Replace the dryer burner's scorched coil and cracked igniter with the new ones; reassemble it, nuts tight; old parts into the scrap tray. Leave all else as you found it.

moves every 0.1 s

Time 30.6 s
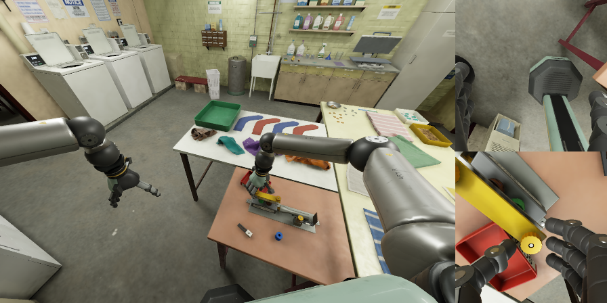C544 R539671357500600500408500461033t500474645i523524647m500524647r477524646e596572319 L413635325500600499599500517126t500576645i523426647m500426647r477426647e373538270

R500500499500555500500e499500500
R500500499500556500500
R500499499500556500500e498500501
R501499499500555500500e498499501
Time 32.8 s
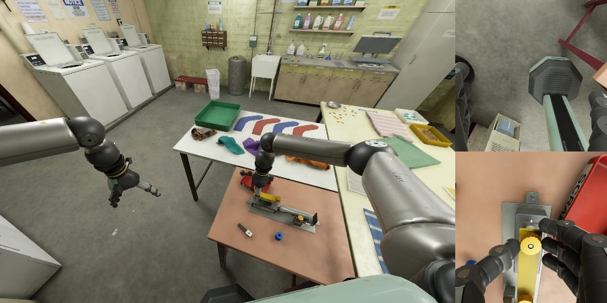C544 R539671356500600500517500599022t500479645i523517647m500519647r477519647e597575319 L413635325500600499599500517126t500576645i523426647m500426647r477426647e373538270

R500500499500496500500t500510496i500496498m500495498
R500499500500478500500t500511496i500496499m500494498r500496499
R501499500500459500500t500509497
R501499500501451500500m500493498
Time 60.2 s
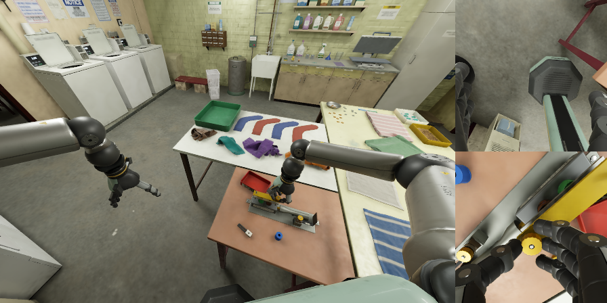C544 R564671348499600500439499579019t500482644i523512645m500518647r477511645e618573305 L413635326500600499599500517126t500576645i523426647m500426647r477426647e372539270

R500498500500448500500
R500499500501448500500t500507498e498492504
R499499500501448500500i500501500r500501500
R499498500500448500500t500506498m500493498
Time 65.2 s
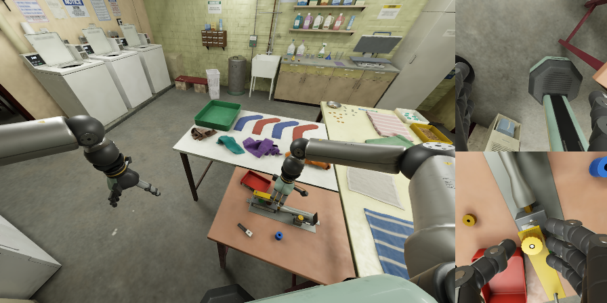C544 R564670348500600500435500424033t500474645i523524647m500524647r477524646e617567307 L413634325500600499599500517126t500576645i523426647m500426647r477426647e372538270

R500500498500555500500
R500499499500555500500e499505500
R500499499500556500500
R500499499500555500500
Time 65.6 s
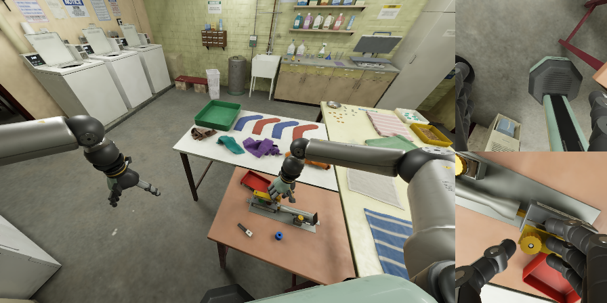C544 R564670348500600500400500496033t500474645i523524647m500524647r477524646e618569306 L413634325500600499599500517126t500576645i523426647m500426647r477426647e372538270

R501500499499555500500e499505500
R500499499500556500500
R500499499500554500500
R500499499500556500500
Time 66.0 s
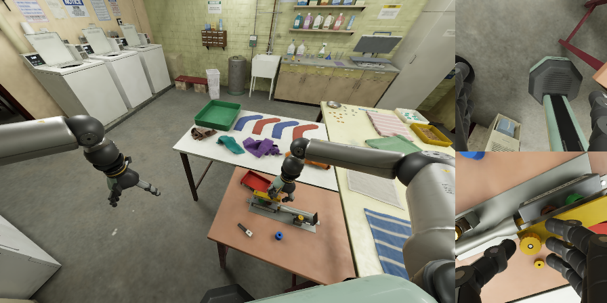C544 R564670348500600500429500570033t500474645i523524647m500524647r477524646e618572305 L413634325500600499599500517126t500576645i523426647m500426647r477426647e373538270

R500499499500556500500e499504500
R500499499500555500500
R500499499500555500500
R500499498500552500500
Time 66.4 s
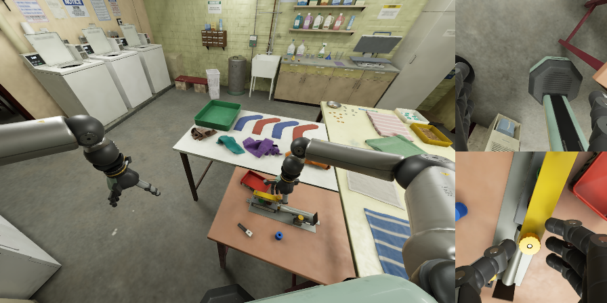C544 R564670348500600500503500600033t500474645i523524647m500524647r477524646e618574304 L413634325500600499599500517126t500576645i523426647m500426647r477426647e373538270

R500499499500533500500
hold
hold
R500499498500500500500
hold
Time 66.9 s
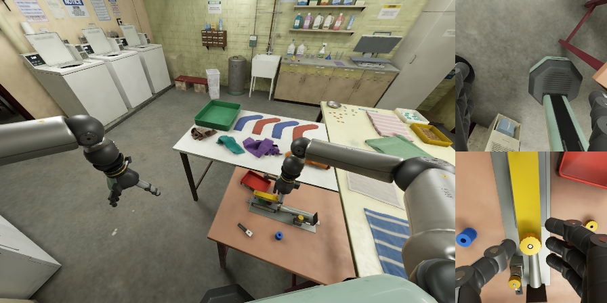C544 R564670348500600500532500595033t500474645i523524647m500524647r477524646e618575304 L413634325500600499599500517126t500576645i523426647m500426647r477426647e373538270

R500499499
Rt500502500i500498500m500497500r500499501
Rt500505500i500495500m500494500r500496501
Ri500495500m500494499
Rt500505500i500495500m500494499r500495500
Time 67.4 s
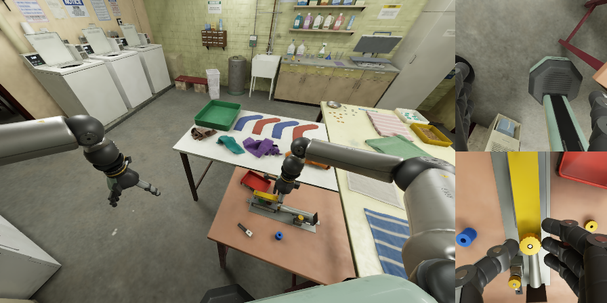C544 R564670348500600500531500595024t500478645i523520647m500519647r477521647e618575304 L413634325500600499599500517126t500576645i523426647m500426647r477426647e372538270

Rt500505500i500496500r500495500
Rt500503499i500499499m500498499r500498499
Rt500506498i500498499m500497499r500497499
Rt500510496i500496498m500494498r500496498
R500499499500496500500i500497499
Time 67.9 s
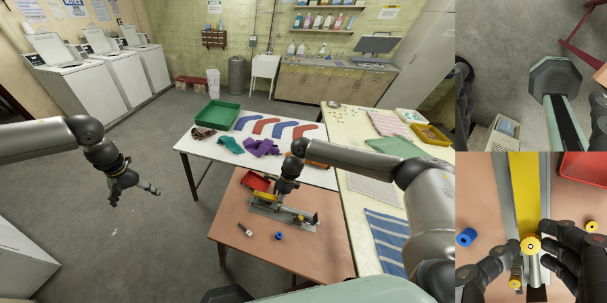C544 R564670348500600500531500595020t500480645i523516646m500518646r477516646e618575304 L413634325500600499599500517126t500576645i523426647m500426647r477426647e373538270

R500499499501479500500t500510497i500496499m500493498r500496499e498496503
R500499500501460500500t500509497
R501499500500450500500m500492498
R500499500500449500500
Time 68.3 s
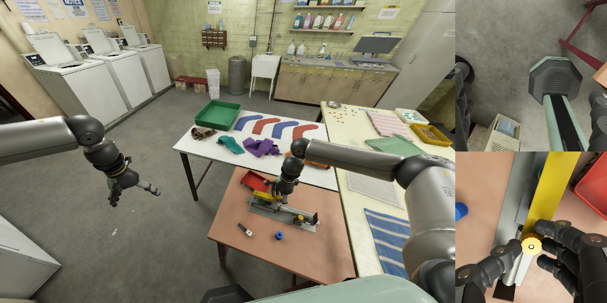C544 R564670348500600500483500599019t500481644i523513645m500518646r477513645e618573305 L413634326500600499599500517126t500576645i523426647m500426647r477426647e373538270

R500499500500448500500m500491498e498493504
R500499500500447500500i500499500
R500499500500448500500
R500499499500449500500
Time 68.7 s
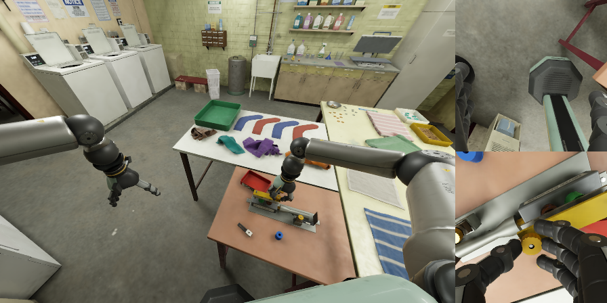C544 R564670348500600500418500558019t500482644i523512645m500518647r477512645e618571306 L413634326500600499599500517126t500576645i523426647m500426647r477426647e373538270

R500499499500449501500r500499500
R500499499500448501500m500490497e498493503
R500499499501448500500
R499499499501448500500
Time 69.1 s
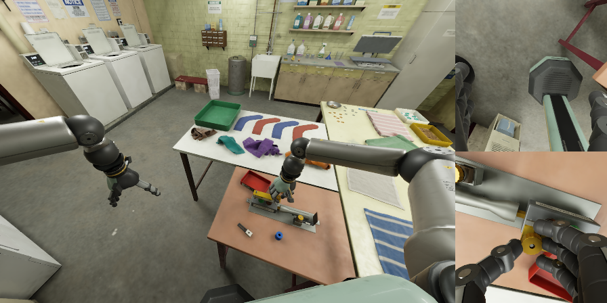C544 R564670348499600500401499485019t500482644i523512645m500518647r477512645e618568306 L413634326500600499599500517126t500576645i523426647m500426647r477426647e372538270

R499499499500448500500
R500499499500448500500e497493504
R500499499501448500500
R500499499501448500500
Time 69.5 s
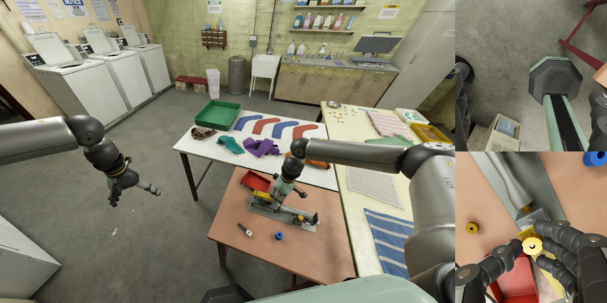C544 R564670348499600500439500421019t500482644i523512645m500518647r477511645e617566307 L413634325500600499599500517126t500576645i523426647m500426647r477426647e372538270

R500499499500448500500
R500499499500449500500
R500499499501448500500e496494504
R499499498501449500500t500506498m500489496
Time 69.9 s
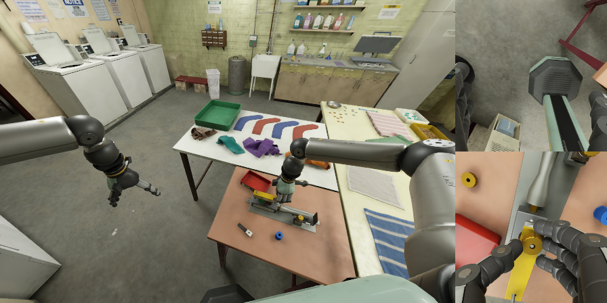C544 R564670348500600500511500401019t500483644i523512645m500519647r477511645e617564307 L413634325500600499599500517126t500576645i523426647m500426647r477426647e372538270

R500499498500448500500
R500499499500449500500e495494505
R500499499501448500500
R500499499501447500500
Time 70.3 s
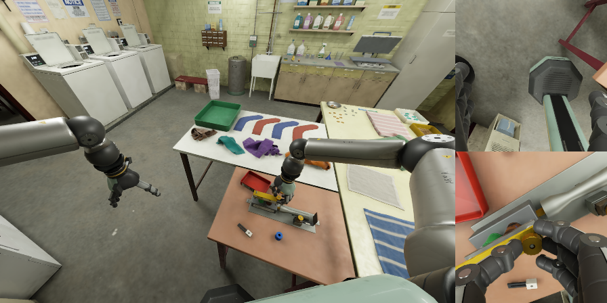C544 R564670348500600500578500437019t500482644i523512645m500518647r477511645e616562308 L413635325500600499599500517126t500576645i523426647m500426647r477426647e373539270

R500499499500448500500
R500499499500448500500e494491506
R500499498500449500500
R500498499501449500500
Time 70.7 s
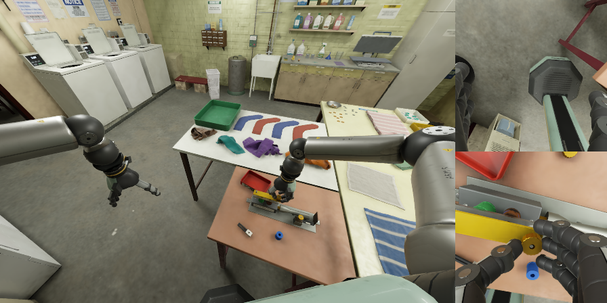C544 R564669348500600500600500509019t500482644i523512645m500518647r477511645e614557310 L413633325500600499599500517126t500576645i523426647m500426647r477426647e372538270

R500499499500449500500
R501499499500452500500
R501496499500470500500
R500492499
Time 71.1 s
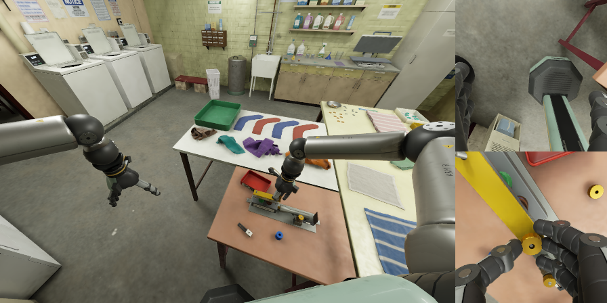C544 R564668348500600500574500567019t500482644i523512645m500518647r477511645e614555310 L413633325500600499599500517126t500576645i523426647m500426647r477426647e373538270

R500489499
R500488499500500500500
R501492499
R500496498
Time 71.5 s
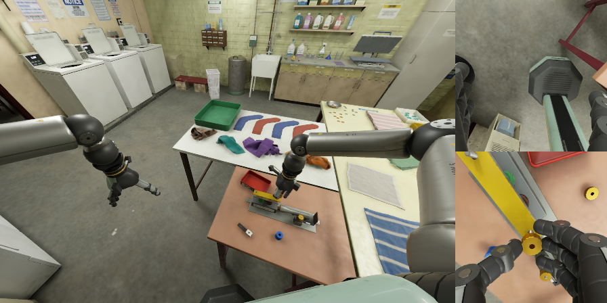C544 R564665348500600500573500568019t500482644i523512645m500518647r477511645e615553310 L413633325500600499599500517126t500576645i523426647m500426647r477426647e372538270

hold
R500499499
R501499500500501500500
R507495502500506500500
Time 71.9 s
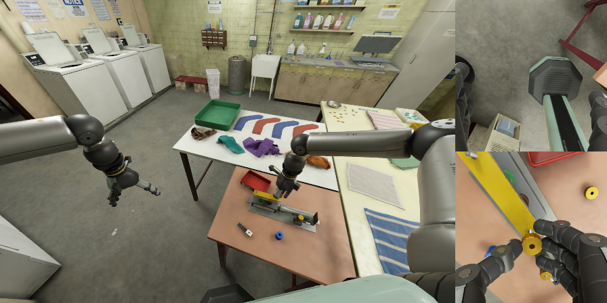C544 R564664348500600500574500567019t500482644i523512645m500518647r477511645e615553309 L413633325500600499599500517126t500576645i523426647m500426647r477426647e373538270

R514492505500512500500
R519494508500518500500t500506498m500488495e506498495
R523500510500523500500e505500496
R530508513500531500500e507507495
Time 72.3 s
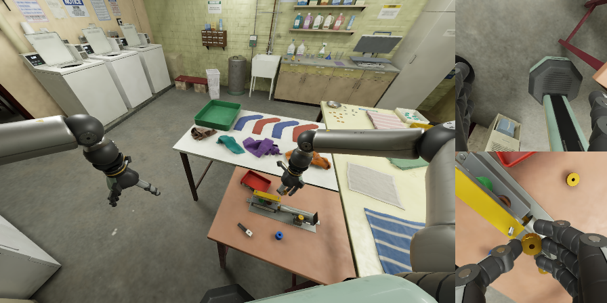C544 R572663351500600500588500547018t500482644i523512645m500518647r477511645e618553307 L413634325500600499599500517126t500576645i523426647m500426647r477426647e372538270

R537517517500538500500e505513496
R539527517500538500500t500507498m500488496e501518500
R537534516501536500500e497520503
R536537515501534500500
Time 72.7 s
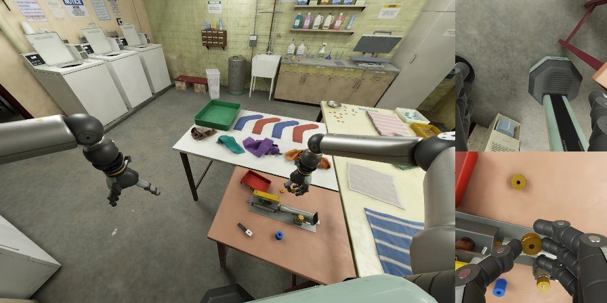C544 R588674359499600500600501493019t500482644i523512645m500518647r477511645e619559306 L413633326500600500599500517126t500576645i523426647m500426647r477426647e372538270

R533536513500532499500
R526528511500528499500
R520524509501523500500
R515522506501515500500
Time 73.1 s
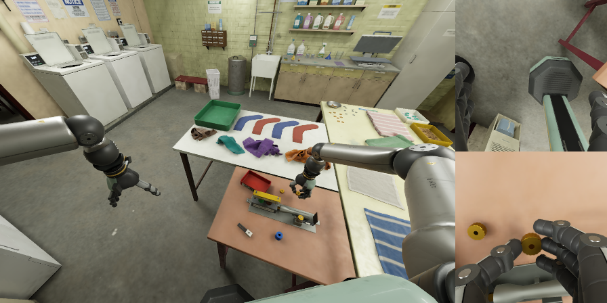C544 R600688365499600500588501453019t500482644i523512645m500518647r477511645e616569307 L413634325500600499599500517126t500576645i523426647m500426647r477426647e372538269

R510522503501509499500
R505518501501504499500
R502513499
R499506499
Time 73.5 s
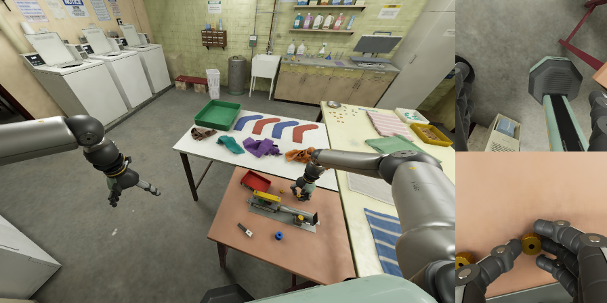C544 R603696366500600500584500445019t500482644i523512645m500518647r477511645e612575309 L413634325500600499599500517126t500576645i523426647m500426647r477426647e372538269

hold
hold
hold
Rt500505499m500491497
R500500499500499500500t500502500m500497499
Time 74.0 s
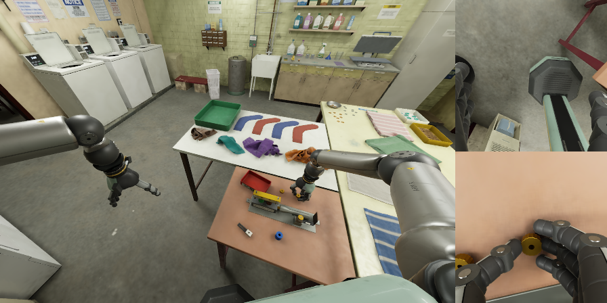C544 R603697366500600501584500445019t500482644i523512645m500518646r477511645e612575309 L413634325500600499599500517126t500576645i523426647m500426647r477426647e372538270

Rt500499500m500501500
R500500498500500500500i500501500r500501500
Rt500499500i500502500m500501500r500502500
R499497498t500499500m500501500
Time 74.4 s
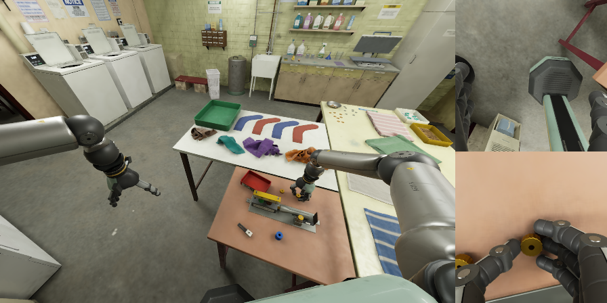C544 R603697366500600501584500446021t500480645i523512645m500519647r477512645e612575309 L413634325500600499599500517126t500576645i523426647m500426647r477426647e372538270

R498486498t500497500i500504500m500503500r500504500
R495474498500502500500t500493500i500509501m500507500r500510501
R488468496500509500500t500490500i500513501m500509500r500513501
R478467493499517500500t500492500i500511501m500507500r500512501
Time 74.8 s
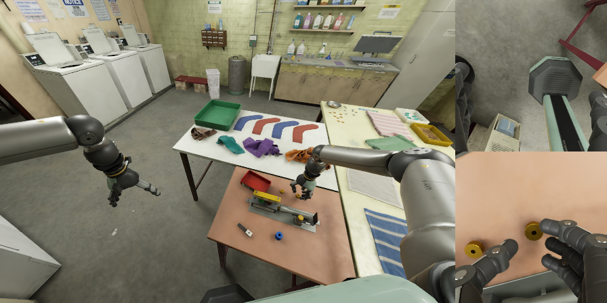C544 R600688365500600501581500441033t500475645i523520645m500525647r477521646e616570307 L413634325500600499599500517126t500576645i523426647m500426647r477426647e372538269

R469465491499524499500i500508501
R464465490499527499500t500498500m500501500
R461464489498528499500
R459463489498530500500e494487507
